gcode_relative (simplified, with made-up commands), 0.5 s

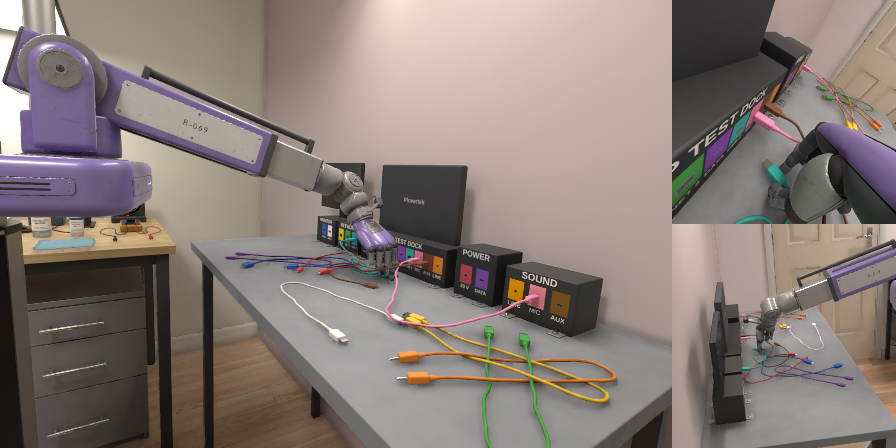R 672 -15 14, 18 6 -98, 20 -98 -2, 0, tips 17 39 121, 15 70 123, 7 33 73, -7 29 67, -17 31 59. Base. Camera 262 -756 248, 35 93 -14, 94 -34 5

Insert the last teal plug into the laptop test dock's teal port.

G91 G1 X0.6 Y0.0 Z0.1 A0.0 B0.0 C0.0 S2.1
M100 (thumb) 0.0 -2.3 -0.5
M100 (index) 0.0 -1.8 0.3
